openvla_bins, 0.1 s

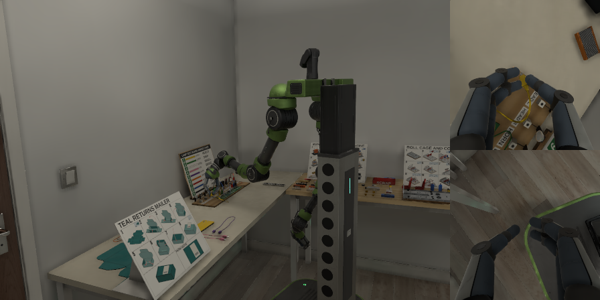R 506 613 2308, 42 82 40, 53 13 -84, 15, tips 0 -17 146, 12 16 147, -12 15 146. L -85 261 2213, -5 96 -26, -99 -9 -12, 6, tips 0 9 145, 12 -17 146, -12 -10 145. Base. Camera 1500, -4 -98 -17

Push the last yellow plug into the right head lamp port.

128 128 128 128 128 128 31 128 128 128 128 128 128 128 128 128 126 125 135 137 120 134 0 128 128 128 128 128 128 128 128 128 128 128 128
